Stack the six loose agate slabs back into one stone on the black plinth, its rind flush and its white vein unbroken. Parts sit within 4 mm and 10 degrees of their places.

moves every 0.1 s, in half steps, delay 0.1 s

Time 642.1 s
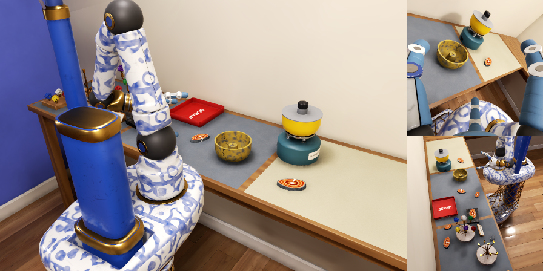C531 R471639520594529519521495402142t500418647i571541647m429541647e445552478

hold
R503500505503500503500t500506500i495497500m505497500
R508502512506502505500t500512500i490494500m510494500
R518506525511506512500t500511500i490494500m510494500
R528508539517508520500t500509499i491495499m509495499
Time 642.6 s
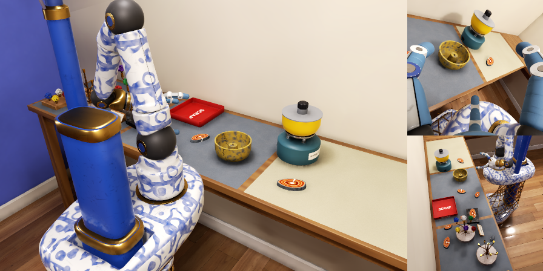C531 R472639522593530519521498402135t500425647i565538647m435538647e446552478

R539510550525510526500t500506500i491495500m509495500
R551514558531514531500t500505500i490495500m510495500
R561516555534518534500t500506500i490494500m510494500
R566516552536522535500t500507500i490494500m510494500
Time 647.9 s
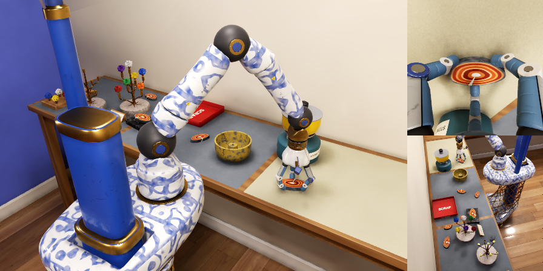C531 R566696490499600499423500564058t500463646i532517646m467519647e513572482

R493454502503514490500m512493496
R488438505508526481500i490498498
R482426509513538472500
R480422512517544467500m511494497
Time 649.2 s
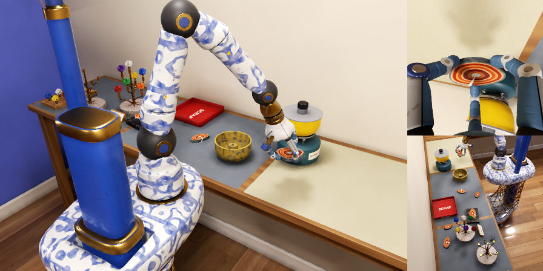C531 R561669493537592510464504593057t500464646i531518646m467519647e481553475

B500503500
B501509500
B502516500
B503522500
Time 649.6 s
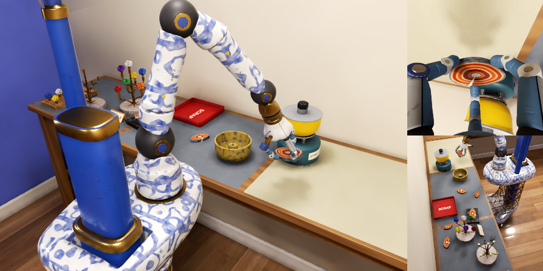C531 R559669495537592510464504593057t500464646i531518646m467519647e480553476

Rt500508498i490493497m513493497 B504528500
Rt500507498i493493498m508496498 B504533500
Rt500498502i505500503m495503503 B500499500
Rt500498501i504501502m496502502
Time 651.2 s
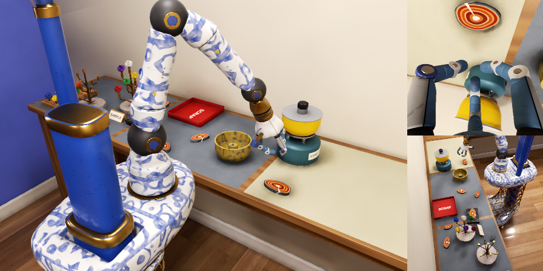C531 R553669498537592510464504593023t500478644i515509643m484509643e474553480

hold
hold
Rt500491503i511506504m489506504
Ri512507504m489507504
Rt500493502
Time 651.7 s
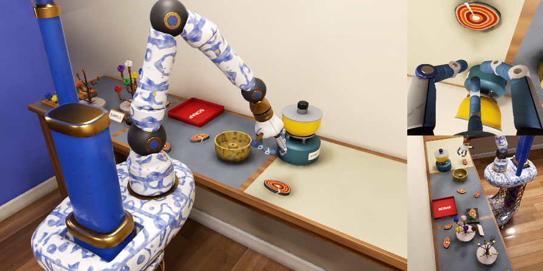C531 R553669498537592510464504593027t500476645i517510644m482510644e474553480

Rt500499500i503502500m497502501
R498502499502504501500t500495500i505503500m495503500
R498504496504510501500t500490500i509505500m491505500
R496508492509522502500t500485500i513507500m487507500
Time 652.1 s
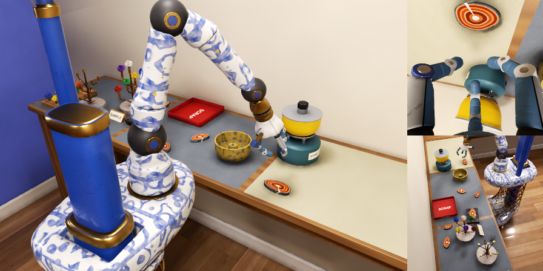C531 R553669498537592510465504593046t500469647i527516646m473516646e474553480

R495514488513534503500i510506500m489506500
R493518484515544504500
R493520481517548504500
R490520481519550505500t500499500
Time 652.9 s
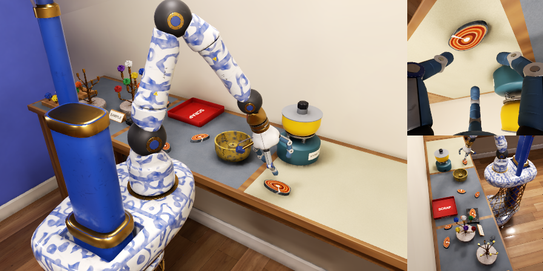C531 R550676492537592508527481594076t500454647i540523647m460523646e476554481

R493516484516544503500
R495514488513534503500
R496510492509522502500
R498504496504510501500
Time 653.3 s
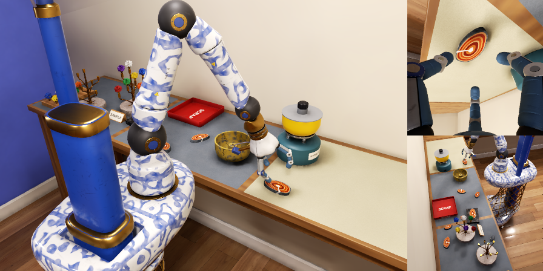C531 R548680488537593507556472578076t500454647i540523647m460523646e479555481

R498500499
hold
hold
R504504501498500506500
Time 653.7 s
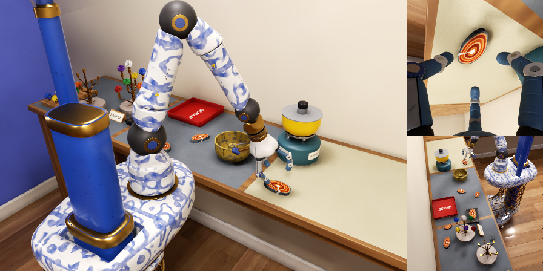C531 R548681487537593507560471575076t500454647i540523647m460523646e479555480

R509510502497500513500
R515518504496500523500
R520526504494500532500
R526534503491500539500
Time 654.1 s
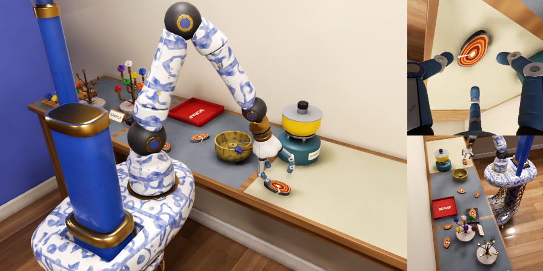C531 R550683488528596505562478575076t500454647i540523647m460523646e483557485

R527542505491500542500t500503500i498498500m502499500e578562559
R519546503494500529500t500502500i497498500m503498500
R509542502498500514500t500506499i493496499m508496499
R502530501t500503500i498499500m503498500
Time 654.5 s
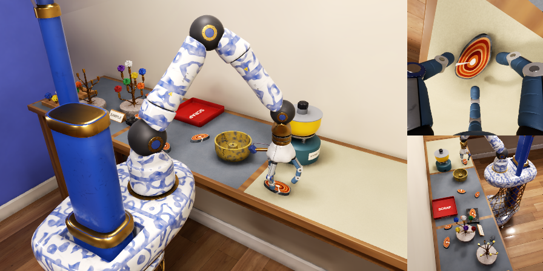C531 R554691488503600500565498576074t500455647i539522647m460523646e498569497

R500518500500500500500t500504500i496498500m504498500
R500508500t500501500i499499500m501499500
Rt500505500i496498500m504498500
Ri500500501m504498500
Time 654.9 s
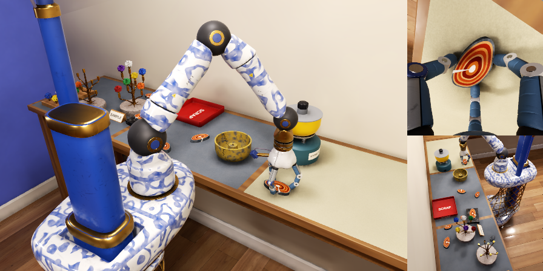C531 R554697488499600499566501575064t500460646i534520646m466520646e502572497

Rt500500501m500500501
Rt500503499i495497499m503497499
Rt500507498i490494497m508494498
Rt500509497i488493496m511493496
R500498500m511494497
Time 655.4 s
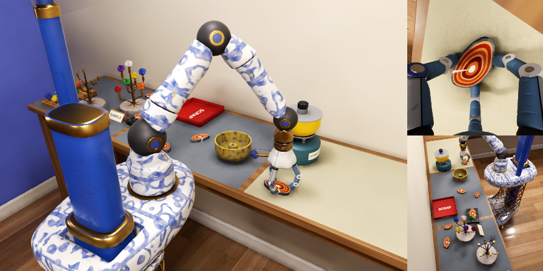C531 R554697488499600499566501576060t500462647i532519647m467519646e502572497

R500488500i491493497m509494497
R497474500501502498500t500509498i492493498m508494498
R493456502503510490500
R489442507505520481500
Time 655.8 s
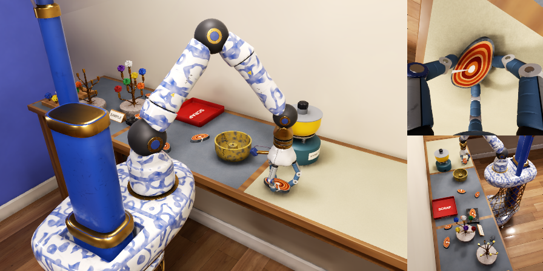C531 R554693488501600500567500575058t500461646i531519646m469519646e500570497

R483432512510528472500
R480426512514534465500
R480432509514534467500i492492498m507493498
R482444509515528473500
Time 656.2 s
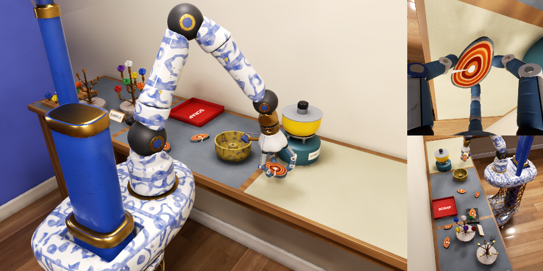C531 R551678491524597505579477557058t500461646i531519646m469519646e483559491

R491464508511518481500
R495478503506510489500
R499490502503506497500
R499496502
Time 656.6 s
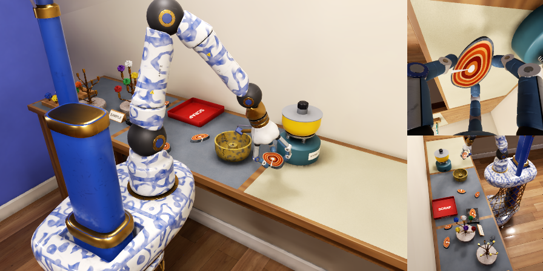C531 R549671492537593508581464545058t500461646i531518646m469518646e471553484

hold
Ri493492497m506493498
hold
B500503500
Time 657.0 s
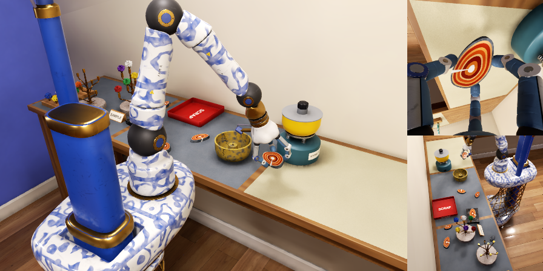C531 R549671492537593508582464545058t500461646i531518646m469518646e470553483

B501509500
B502516500
B503523500
B504529500
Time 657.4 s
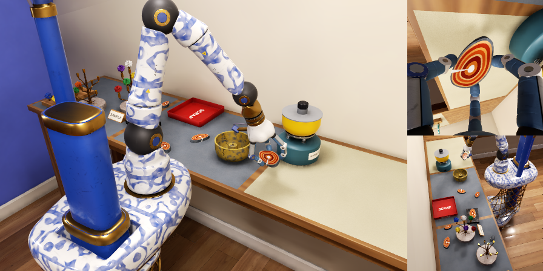C531 R545671495536593508582464545058t500461646i531518646m469518646e467553486

B505535500
Ri494492498 B505540500
B506545500
B507549500
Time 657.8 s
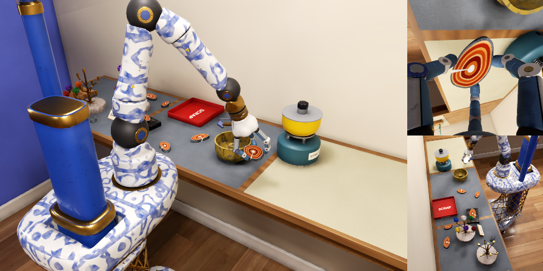C531 R533671505536593508582464545058t500461646i531518646m469518646e456553495

Ri494492498m505493499 B507553500
B507555500
B507557500
B508559501
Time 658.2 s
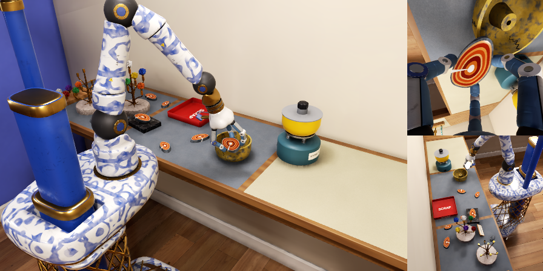C531 R514671520537593508582464545058t500460646i531517646m469518646e437553509

B508560501
B508560500
B507558500
B507557500
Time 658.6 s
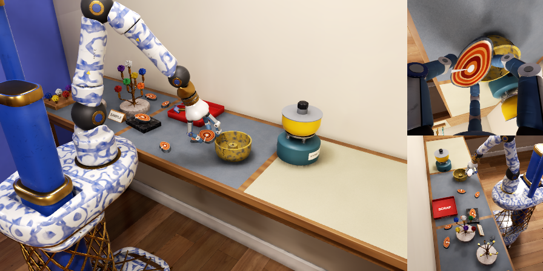C531 R495671534537593508582464545058t500460646i531517646m469518646e417553525

B507555500
B507551500
B506547500
B506543500
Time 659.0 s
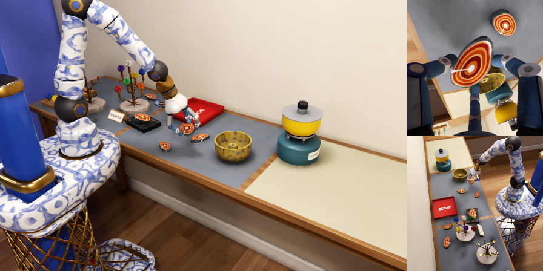C531 R474671550537593508582464545058t500460646i531517646m469517646e397553540

B505539500
Ri495492498m504493498 B504533500
B503527500
B503520500
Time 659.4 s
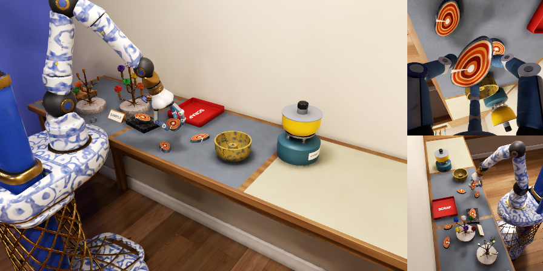C531 R462671559537593508582464545058t500460646i531517646m469517646e384553550

B502514500
B501508500
hold
hold
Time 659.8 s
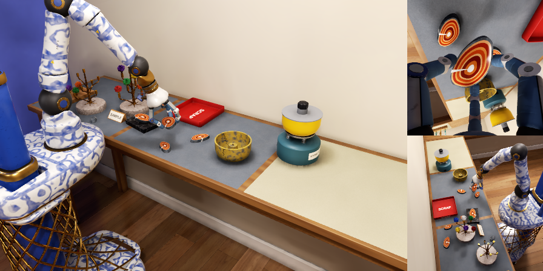C531 R457671563537593508582464545059t500460646i532517646m469517646e378553554

hold
hold
hold
R505502491500506500500
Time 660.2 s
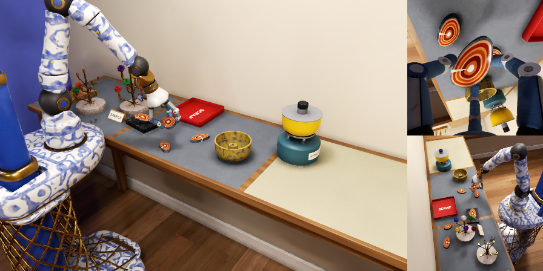C531 R457671563537593508582464545059t500460646i532517646m469517646e378553554

R509504479503512500500
R519508464506522499500
R528514448507532501500
R535518433510542500500
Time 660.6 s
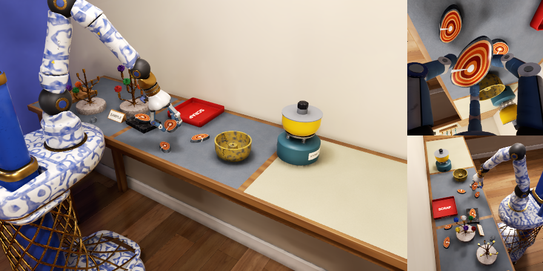C531 R460672557537593506587463533059t500460646i532517646m469517646e381554555

R540520424511548499500
R541520419511550499500
R541520419511550499500
R541520419512550502500
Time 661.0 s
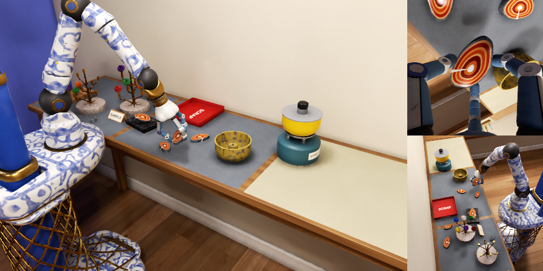C531 R469677541538592500592462497059t500460646i532517646m469517646e391557555

R541520419513550506500
R541520422514550514500
R541520425514546524500
R539530434511540530500
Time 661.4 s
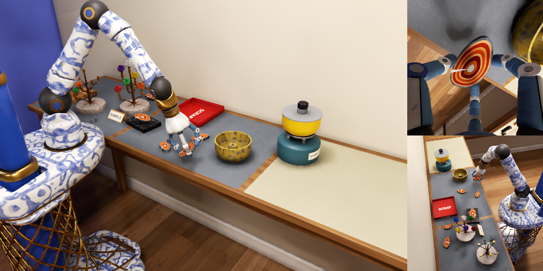C531 R477682523529596496587472459059t500460646i532517646m469517646e405564556

R532542446510532535500
R519546464507520532500
R511544481504510527500
R505532494504504517500
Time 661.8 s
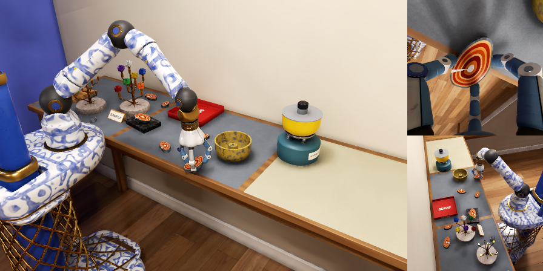C531 R483691513505600499580496440059t500460646i532517646m469517646e424582556

R501518498504500508500
R498506499
hold
R502498501500500500500
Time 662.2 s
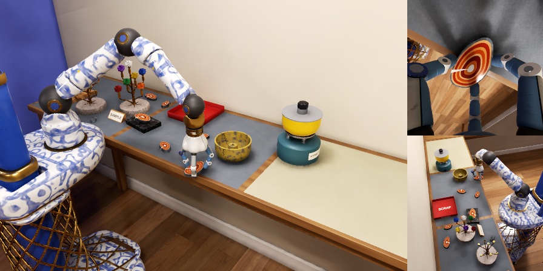C531 R483695513498600501580502440059t500460646i532517646m469517646e429588555

hold
hold
R500502500
R500506500
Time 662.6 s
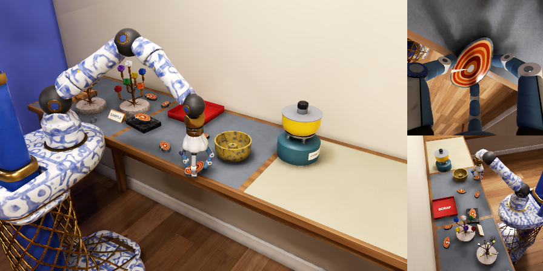C531 R483695513498600501580502440059t500460646i532517646m469517646e429588555

R500508500
R500508500t500508499i496495499m503495499
R500506500t500503500i499498500m501498500
Rt500499500i501500500m499500500
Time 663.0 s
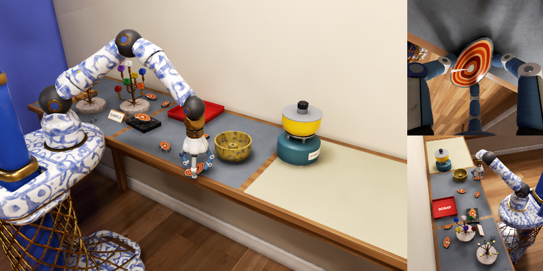C531 R483697513498600501580502440059t500460647i532517646m469517646e430589555

Ri501501500m499501500
Rt500499500i502501500m498501500
Rt500498500i502501500m498501500
Rt500495500i506503500m494503500
Rt500496500i505503500m495503500
Rt500499500i504503500m496503500
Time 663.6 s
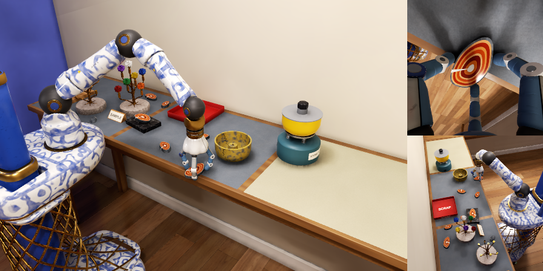C531 R483697513498600501580502440069t500455647i536520646m464520646e430589555

hold
R500498500
R500490500
R498478499502502501500
R495464496504510498500
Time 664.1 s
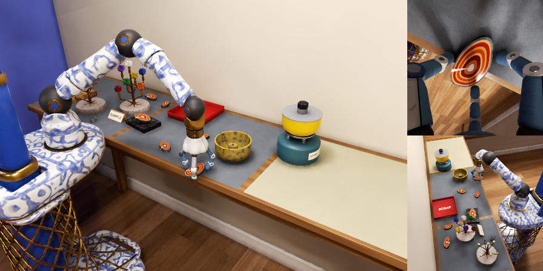C531 R483696513498600501580502440073t500455647i539522646m462522646e430589555

R494454492511520493500
R486458486520536488500e478466474
R478468479530552486500t500503499i498499500m502499500e478466461
R477480478537558487500t500509500i493496500m507496500
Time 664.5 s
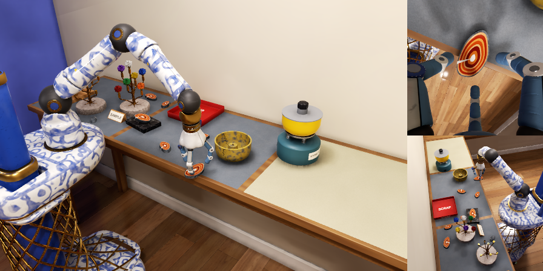C531 R482687511504599509569504428073t500455647i539522646m462522646e426583551

R478486476541558488500t500512500i490494500m510494500
R478494476545556490500t500512500i490494500m510494500
R477500478549554494500t500502500i497499500m503499500
R479506478552550497500t500506498i493496498m507496498
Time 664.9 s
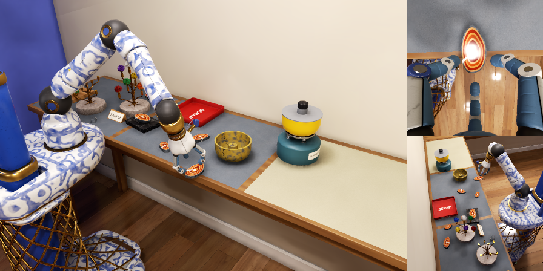C531 R478684508520593529538520410056t500465647i532518647m469518646e423578539

R481512479555548499500t500503500i496498500m503498500
R483518480560544500500t500503499i497498499m503498499
R484522482562540500500t500500501i500500501m500500501
R486526483566534502500t500501500i498499500m502499500
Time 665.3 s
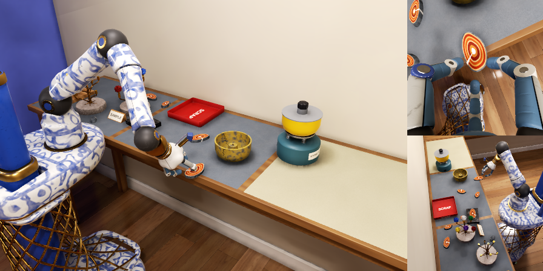C531 R474686504538576553504556417042t500471646i525514646m475514646e424583522

R487528484564528504500t500504499i494497498m506497498
R489528485559522504500t500501500i499499500m501500500
R490526490551518504500t500499501i502501501m498501501
R494518492536510504500
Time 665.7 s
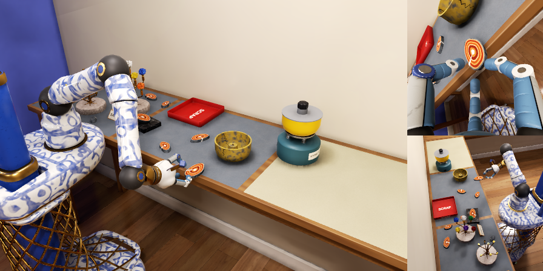C531 R471691501553544573484589458036t500473646i522512645m478513645e426598503

R495510496522506502500
R497506500510502500500
hold
R502500501500500500500
